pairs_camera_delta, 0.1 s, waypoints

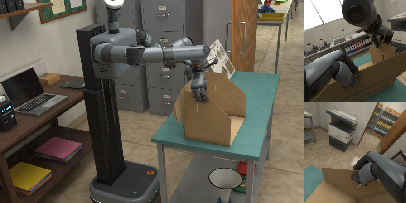R 263 -14 1642, 30 90 30, -41 41 -81, 0, tips 16 41 123, 24 54 124, 6 54 124, -13 53 121. L 230 -115 1827, 2 100 5, -88 -1 48, 0, tips 17 -33 122, 23 -46 123, 6 -46 123, -13 -48 122. Base. Camera 937, -7 -91 -41

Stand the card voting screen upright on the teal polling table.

R: position x=+0 y=+9 z=+3 rotation rx=+0.4 ry=-0.1 rz=+0.5 grip=+1 thumb thumb_x=+6 thumb_y=+35 thumb_z=-19 index index_x=-1 index_y=-19 index_z=-8 middle middle_x=+0 middle_y=-9 middle_z=-4 ring ring_x=+0 ring_y=-6 ring_z=-3 | L: position x=+14 y=+10 z=-5 rotation rx=+0.3 ry=+0.0 rz=+0.2 thumb thumb_x=+4 thumb_y=-30 thumb_z=-14 index index_x=-2 index_y=+18 index_z=-10 middle middle_x=+0 middle_y=+9 middle_z=-5 ring ring_x=+0 ring_y=+0 ring_z=+0 | base forward=+0 left=+0 turn_left=-0.1
